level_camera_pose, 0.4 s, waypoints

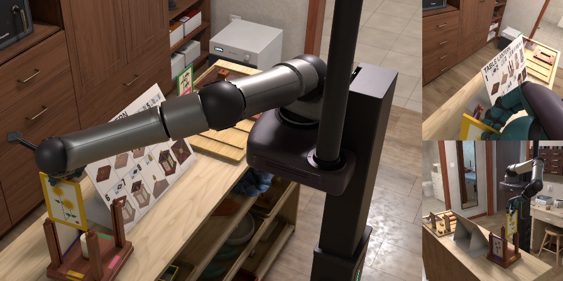R -374 935 1095, -36 92 14, 29 -3 96, 0, tips 16 40 125, 24 54 125, 7 53 125, -10 43 56, -22 41 51. Base. Camera 2148, 0 60 80, 100 0 0
R407734524464592514529497596000t500500500i500500500m500500500r500500500l500500500 B500500500

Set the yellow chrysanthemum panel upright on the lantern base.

R406736524463592514527496596000t500517493i498493497m498490494l501499501
